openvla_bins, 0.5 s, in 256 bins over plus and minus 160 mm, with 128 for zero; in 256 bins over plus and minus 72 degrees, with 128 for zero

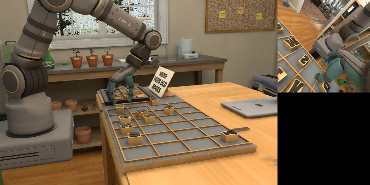R -55 23 834, 4 97 24, -96 11 -27, 37, tips 12 15 104, 18 65 105, 4 65 105. Base. Camera 297, -4 -97 -23

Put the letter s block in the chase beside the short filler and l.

134 147 107 128 127 128 117 128 128 128 128 128 128 128 128 128 128 128 128
